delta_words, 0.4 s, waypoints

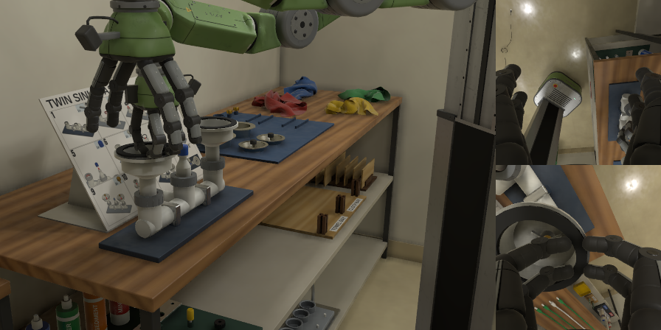R -164 306 1001, 1 100 -4, 56 -4 -83, 10, tips 18 -14 130, 18 12 130, -18 13 131, -18 -13 131. L -138 183 727, 0 100 0, -83 0 56, 126, tips 18 74 147, 18 -74 147, -18 -74 147, -18 74 147. Base. Camera 492, 0 31 95, 100 0 0

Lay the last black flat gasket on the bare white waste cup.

R left 1 down 3 away 1 tipaway 1 tipleft 1 open 1t500499500i500501500m500501500r500499500 L right 0 B500499500
